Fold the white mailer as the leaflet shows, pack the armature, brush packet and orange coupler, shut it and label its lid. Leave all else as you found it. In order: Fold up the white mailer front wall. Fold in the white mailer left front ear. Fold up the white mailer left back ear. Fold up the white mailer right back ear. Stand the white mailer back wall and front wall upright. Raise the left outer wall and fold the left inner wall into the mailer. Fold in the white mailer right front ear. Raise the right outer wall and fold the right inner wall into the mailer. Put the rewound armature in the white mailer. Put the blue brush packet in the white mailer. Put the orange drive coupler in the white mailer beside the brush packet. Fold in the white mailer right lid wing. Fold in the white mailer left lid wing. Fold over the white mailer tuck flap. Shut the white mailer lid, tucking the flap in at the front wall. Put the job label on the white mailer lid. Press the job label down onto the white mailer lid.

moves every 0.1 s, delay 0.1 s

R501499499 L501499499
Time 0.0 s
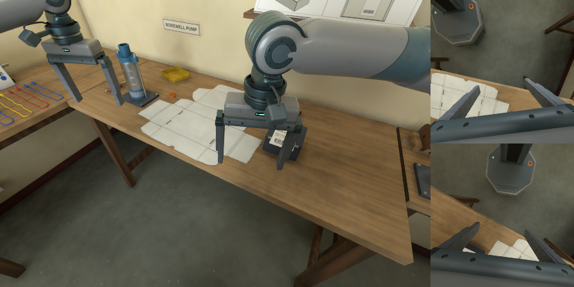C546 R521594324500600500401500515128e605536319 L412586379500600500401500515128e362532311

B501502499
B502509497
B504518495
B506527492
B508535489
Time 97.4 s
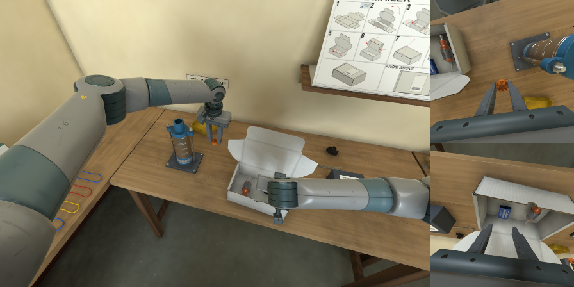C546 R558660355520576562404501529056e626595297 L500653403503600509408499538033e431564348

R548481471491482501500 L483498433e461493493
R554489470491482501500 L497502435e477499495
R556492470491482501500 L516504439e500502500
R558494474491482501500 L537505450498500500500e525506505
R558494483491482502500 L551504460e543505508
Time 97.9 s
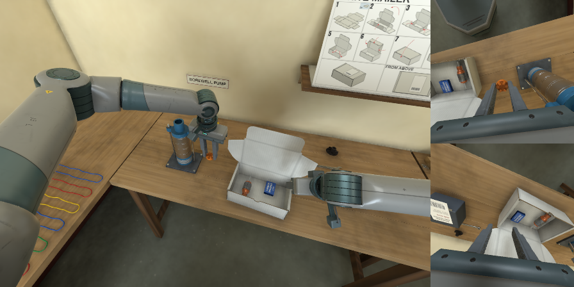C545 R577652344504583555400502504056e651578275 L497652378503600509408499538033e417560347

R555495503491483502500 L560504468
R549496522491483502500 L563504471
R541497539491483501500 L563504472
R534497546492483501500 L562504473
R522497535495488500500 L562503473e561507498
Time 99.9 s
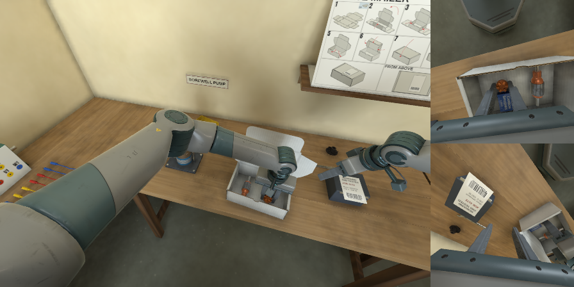C545 R605651355485592537405497469056e659564261 L553683348503600508408500538033e472584340

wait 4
R498498499
hold
hold
R498499499500500500460 L499499499500500500518
R499499499500500500460
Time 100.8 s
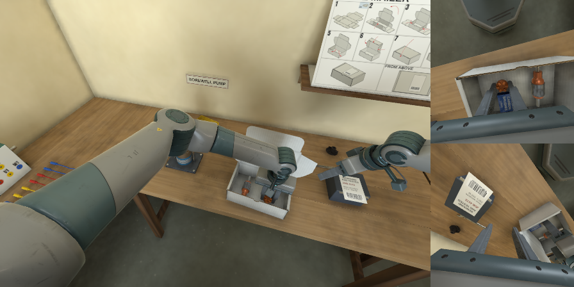C545 R604651355485592537405497469056e659563261 L553683348503600508408500538036e472584341

R499499499500500500460
R499499499500500500484 L499499499
hold
hold
R495499501 L499487499
R489499503 L499465500
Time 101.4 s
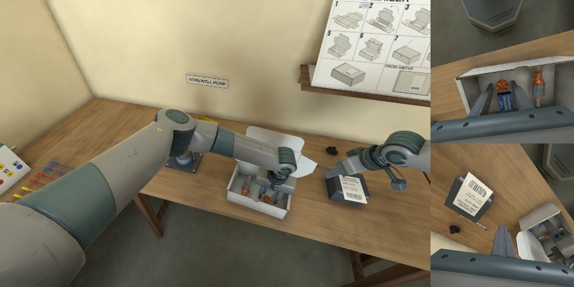C545 R604651355485592537405497469000e659564261 L553683348503600508408500538051e472584340

R484498505 L499446500501501499500
R480498506 L499439500501504498500e490462511
R483498505 L497445499501509498500
R488499503 L497455500501516497500
L492467502501520496500
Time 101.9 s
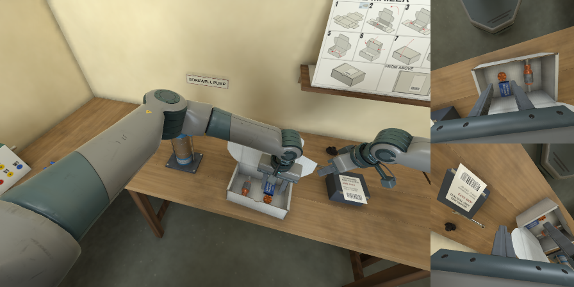C545 R598651357485592537405497469000e657564266 L553663348505599509410501544051e469572344

L486476505502523495500
L479484508502523494500
L474491510502524494500
L472496511502524494500
L472498511502524495500e460498504
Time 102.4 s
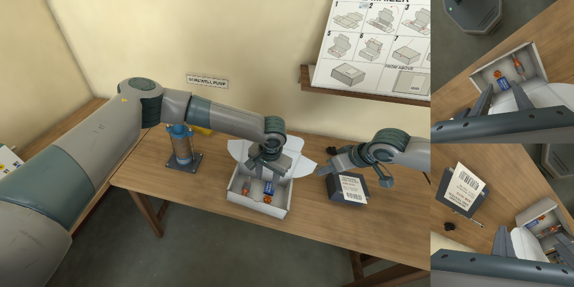C545 R598651357484592537405497469000e656564267 L547655352516598508429505570051e456566348

Re499497503 L472499511503523495500
L472499512503523495500
L471499512502523495500
L471499512502523495500
L471499512502524494500
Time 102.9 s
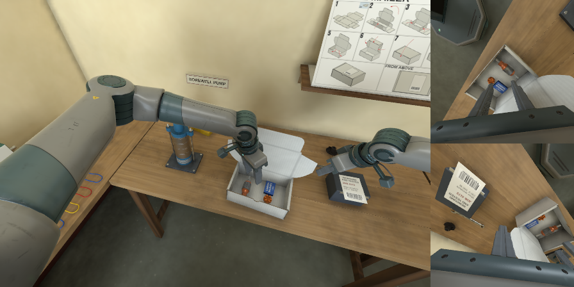C545 R598651357484592537405497469000e657563267 L536655357525597504457507590051e439566349

L472499511502524494500
L472499512502524494500
L472499512503523495500
L471499512503523495500
L472499512503524495500
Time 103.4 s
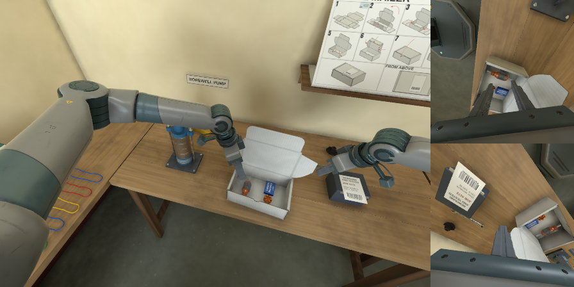C545 R598651357484592537405497469000e657563267 L525655362533594497490506599051e423568347

L474503511502524494500
L478509511502524494500e484513494
L486516509502523494500
L495522506503524494500
L502523502503520496500
